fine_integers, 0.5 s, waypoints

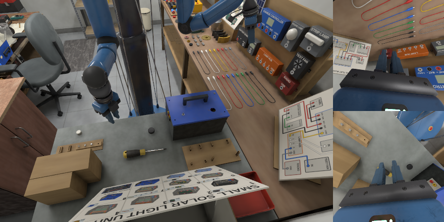R 317 -340 164, 0 2 -100, -40 92 1, 22. L 395 434 316, 31 21 -93, -57 82 0, 16. Base. Camera 811 -401 726, -53 37 -76, 58 81 -1
31731,-33979,16361,-6326,30726,234,2162,39478,43376,31594,-8313,26412,1557,1561,0,0,0

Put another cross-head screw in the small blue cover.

28445,-45514,11058,-15338,27480,-42,2162,39498,43357,31597,-8315,26413,1569,1561,-8,-13,-2
